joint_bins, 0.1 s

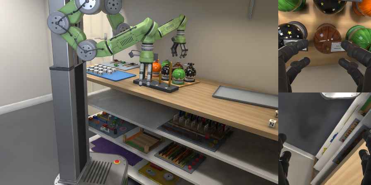R joints -6 -55 88 86 105 165 21, 349 -168 160, 0 0 -100, 0 100 0, 126, tips 18 -74 147, 18 74 147, -18 74 147, -18 -74 147. L joints 31 26 41 50 112 157 38, 539 473 186, 1 0 -100, -74 68 -1, 55, tips 18 35 147, 18 -35 147, -18 -35 147, -18 35 147. Torso joints 752. Base. Camera 435 -1280 478, -10 94 -33, 99 12 4

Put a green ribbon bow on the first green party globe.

128 128 128 128 128 128 128 255 128 128 128 128 128 128 128 128 128 128 128 128 136 115 142 128 124 133 117 112 128 128 128 128 128 128 128 128 128 128 128 128 128 128 128 128
